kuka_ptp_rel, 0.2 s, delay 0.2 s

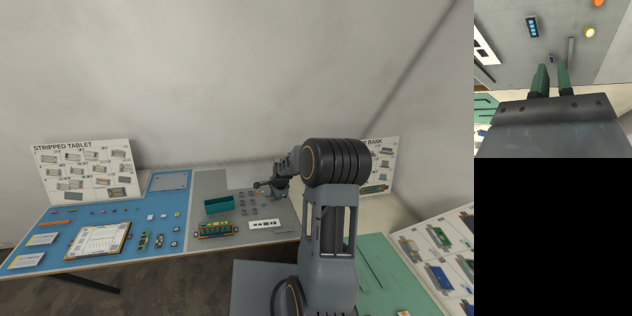R joints -3 31 116 0 33 76, 465 19 862, 0 0 -100, 96 29 0, 17. Torso joints 498. Base. Camera 22 173 1530, 72 6 -69, 8 -100 0

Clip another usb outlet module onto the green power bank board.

PTP_REL {A1 0.01, A2 1.05, A3 -0.03, A4 -0.02, A5 -1.09, A6 -0.58}
GRIP(14.8)
